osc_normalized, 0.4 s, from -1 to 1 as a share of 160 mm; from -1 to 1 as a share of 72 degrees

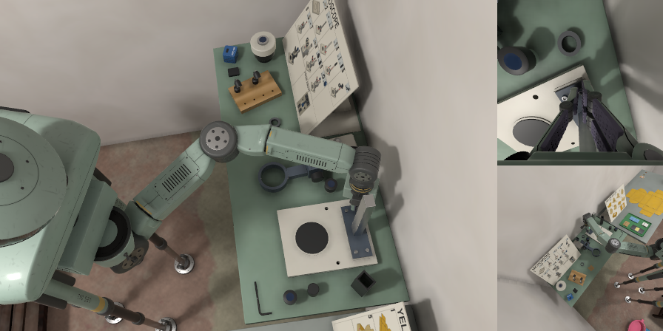R 806 274 53, 5 -8 -100, 99 -8 6, 5. Base. Camera 708 -187 1295, -18 39 -90, 97 21 -10

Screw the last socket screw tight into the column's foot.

[-0.001, 0.006, 0.001, 0.014, -0.026, -0.305, 0.73, 0.000, 0.000, 0.000]
